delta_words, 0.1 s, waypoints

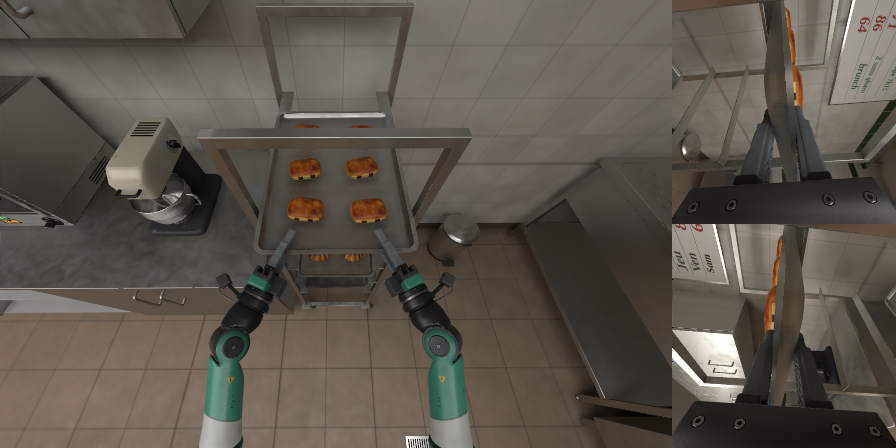R 102 488 245, -41 1 91, 0 100 -1, 20. L -104 488 243, 40 1 92, 0 -100 1, 20. Base. Head 0 60. Camera 1799, 0 87 50, 100 0 0

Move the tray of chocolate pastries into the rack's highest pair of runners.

R up 1 away 69 tipaway 1 close 19 L left 1 up 2 away 69 tipaway 0 close 20 B501500500 E502500
